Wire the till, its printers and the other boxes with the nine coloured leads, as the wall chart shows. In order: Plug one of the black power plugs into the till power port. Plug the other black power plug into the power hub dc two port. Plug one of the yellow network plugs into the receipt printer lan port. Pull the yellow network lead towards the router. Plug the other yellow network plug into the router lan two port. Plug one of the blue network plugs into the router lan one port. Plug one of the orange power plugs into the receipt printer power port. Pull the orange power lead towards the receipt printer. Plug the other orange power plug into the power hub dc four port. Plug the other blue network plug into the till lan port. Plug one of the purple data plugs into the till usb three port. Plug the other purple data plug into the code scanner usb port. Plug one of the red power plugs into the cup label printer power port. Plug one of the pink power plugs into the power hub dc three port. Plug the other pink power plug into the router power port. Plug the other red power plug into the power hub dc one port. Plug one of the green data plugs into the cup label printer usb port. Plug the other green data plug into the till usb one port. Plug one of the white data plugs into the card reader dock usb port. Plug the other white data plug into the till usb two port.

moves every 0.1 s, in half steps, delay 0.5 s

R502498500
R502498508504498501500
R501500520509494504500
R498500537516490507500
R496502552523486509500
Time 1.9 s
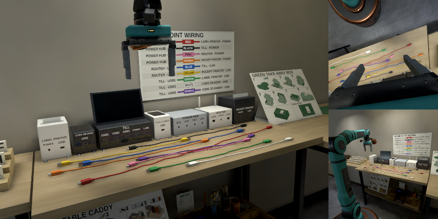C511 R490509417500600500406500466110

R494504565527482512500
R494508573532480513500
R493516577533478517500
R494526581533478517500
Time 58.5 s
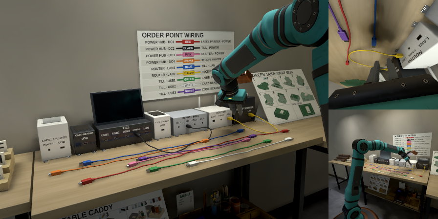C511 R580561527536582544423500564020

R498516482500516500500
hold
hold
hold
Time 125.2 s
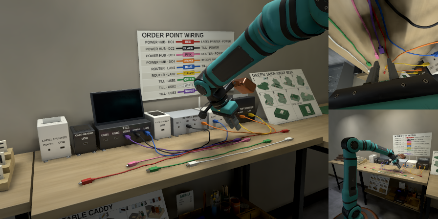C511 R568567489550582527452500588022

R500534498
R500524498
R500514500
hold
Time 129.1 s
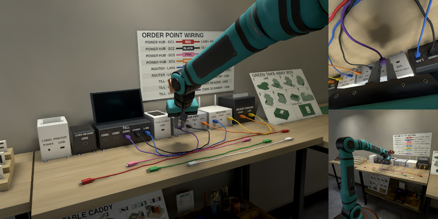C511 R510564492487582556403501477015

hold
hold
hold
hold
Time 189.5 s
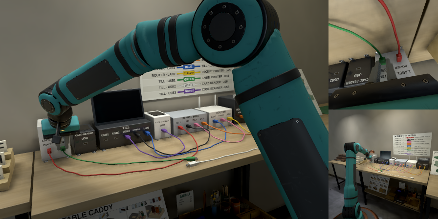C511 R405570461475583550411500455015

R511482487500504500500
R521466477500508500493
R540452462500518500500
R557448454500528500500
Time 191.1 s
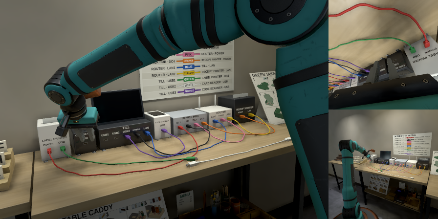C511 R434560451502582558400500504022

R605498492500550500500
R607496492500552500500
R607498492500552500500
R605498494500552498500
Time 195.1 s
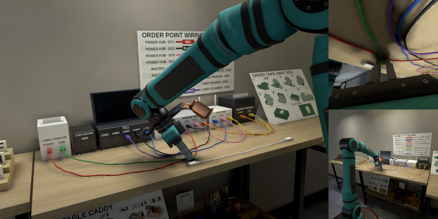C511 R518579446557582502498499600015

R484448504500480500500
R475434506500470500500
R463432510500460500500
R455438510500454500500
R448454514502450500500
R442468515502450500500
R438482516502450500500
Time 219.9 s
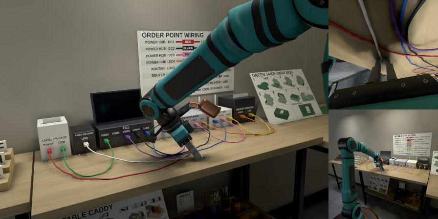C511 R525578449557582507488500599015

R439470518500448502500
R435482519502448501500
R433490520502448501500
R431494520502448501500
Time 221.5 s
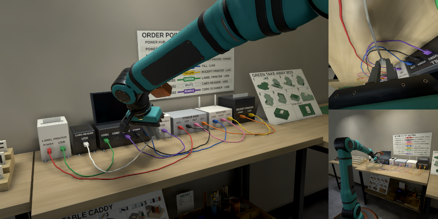C511 R488563459524582552409500542015

R431496520500448502500
R434504524500448502500
R438510527500450502500
R444524533500450502500
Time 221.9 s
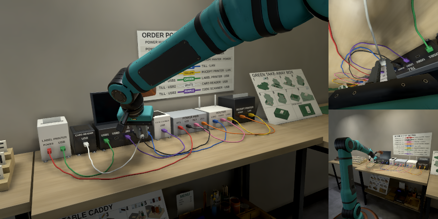C511 R476563463508582557401500515015

R449532538500452502500
R458534539500458502500
R466528539500466502500
R476518530
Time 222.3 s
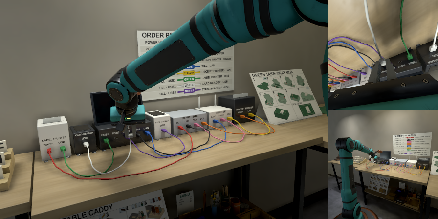C511 R465563466492582557401500486015

R485506522500488502500
R493502512
R499498504500498500500
hold
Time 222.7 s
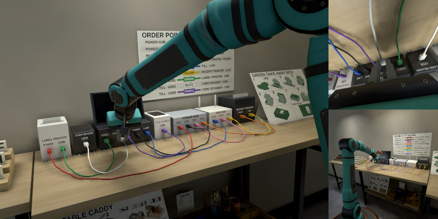C511 R457569472478582553408500462015

R502496500
hold
hold
R496498511
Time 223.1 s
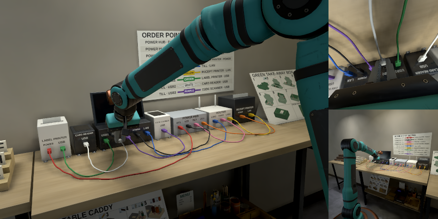C511 R454570475474582551411500455015

R492498520498500499500
R488498529
R486498530
R486498530
R488498527
R489498525
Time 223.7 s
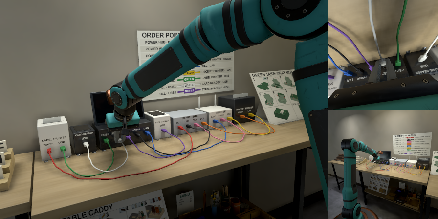C511 R453570476474582551411500455015

R490500521
hold
hold
R493500516
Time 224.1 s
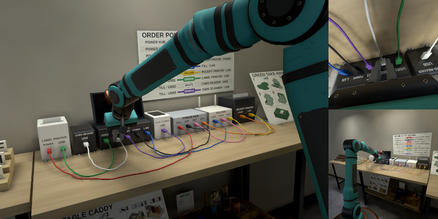C511 R451571481475583550411500455015

hold
hold
R494500512
R493500514
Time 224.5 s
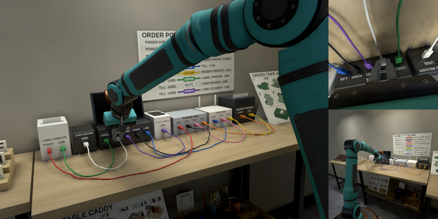C511 R450571482476584549411500455015

hold
R493500516
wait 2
R496500509
R499498504
R500498500
R501496498
hold
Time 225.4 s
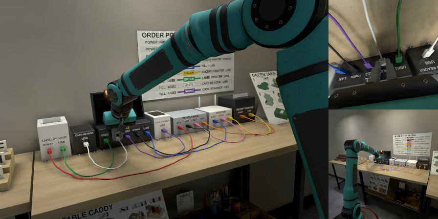C511 R450571483476584549411500455015

hold
hold
R504496499502500501513
hold
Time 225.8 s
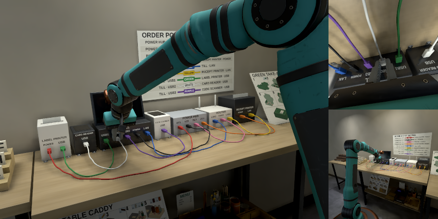C511 R450571483475583549411500455015

hold
hold
R504486491
R511470477
R523446458
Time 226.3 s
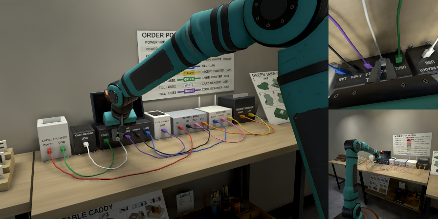C511 R450571483475583550411500455024

R535426437
R549418421500500500540
R561420410500500500540
R575430405500500500540
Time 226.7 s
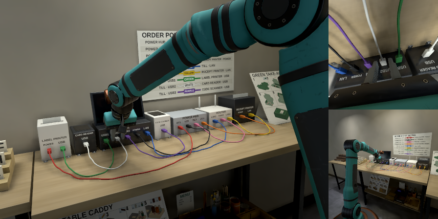C511 R450571483475583550411500455028

R586442402500500500540
R594448402500500500540
R598454401
R601454403
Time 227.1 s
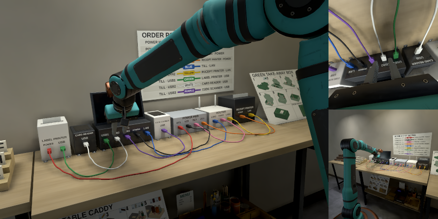C511 R455561475474582551411500455030

R601456403
R601456403
R601456403
R601456403500500500500
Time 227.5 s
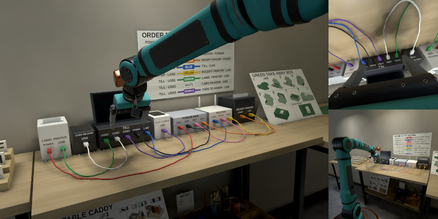C511 R467551460474582551411500455110

R601454403
R599456405
R596458408
R582464420
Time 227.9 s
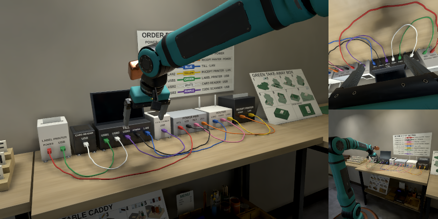C511 R483545445474582551411500455110

R563472436
R540482458
R522490479
hold
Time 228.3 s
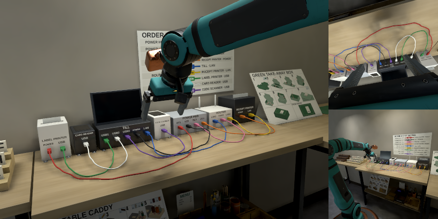C511 R498538430474582551411500455110

hold
hold
hold
hold
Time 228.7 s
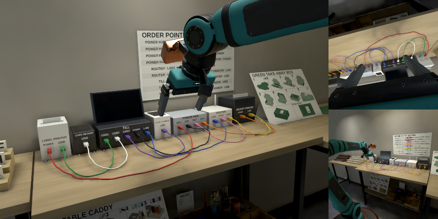C511 R510533419474582551411500455110

R499498496
hold
hold
hold
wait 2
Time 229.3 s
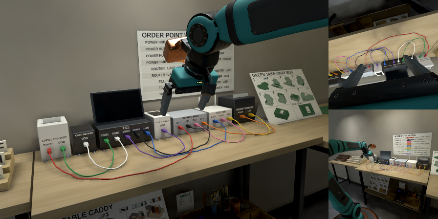C511 R511533418474582551411500455110

hold
hold
hold
hold
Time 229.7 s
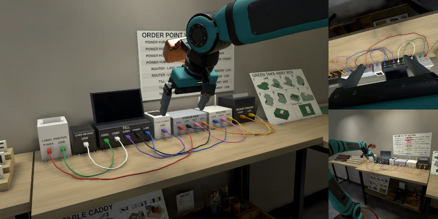C511 R511533418474582551411500455110

hold
hold
hold
hold
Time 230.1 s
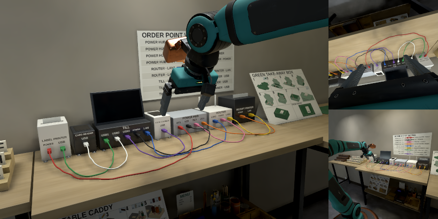C511 R511533418474582551411500455110

done
